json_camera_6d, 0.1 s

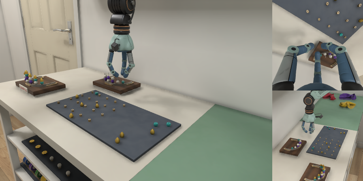R -57 -68 747, -3 93 36, -76 -26 59, 23, tips 0 -20 146, 17 10 146, -16 10 146. Base. Camera 303, 4 -94 -35
{"arm": {"position": [-0.057, -0.068, 0.747], "rotation": [-0.647, 0.260, -0.717, -0.762, -0.256, 0.595], "gripper": 0.023, "thumb": [0.000, -0.020, 0.146], "index": [0.017, 0.010, 0.146], "middle": [-0.016, 0.010, 0.146]}, "base": [0.000, 0.000, 0.000]}

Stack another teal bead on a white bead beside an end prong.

{"arm": {"position": [-0.030, -0.046, 0.700], "rotation": [-0.640, 0.256, -0.724, -0.768, -0.250, 0.590], "gripper": 0.023, "thumb": [0.000, -0.020, 0.146], "index": [0.017, 0.010, 0.146], "middle": [-0.017, 0.010, 0.146]}, "base": [0.000, 0.000, 0.000]}
